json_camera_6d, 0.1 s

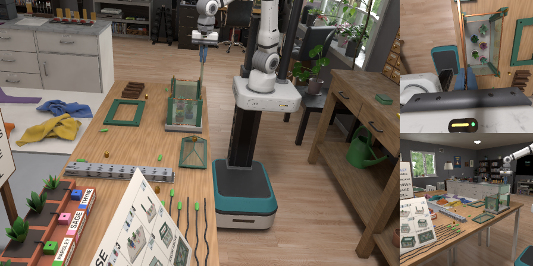R 13 -332 1437, -8 86 50, -100 -6 -5, 4. Base. Camera 733, 8 -86 -50
{"arm": {"position": [0.013, -0.332, 1.437], "rotation": [0.010, 0.501, -0.866, -0.997, -0.064, -0.048], "gripper": 0.004}, "base": [0.000, 0.000, 0.000]}

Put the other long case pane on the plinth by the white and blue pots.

{"arm": {"position": [0.012, -0.328, 1.440], "rotation": [0.009, 0.500, -0.866, -0.997, -0.065, -0.048], "gripper": 0.000}, "base": [0.000, 0.000, 0.000]}
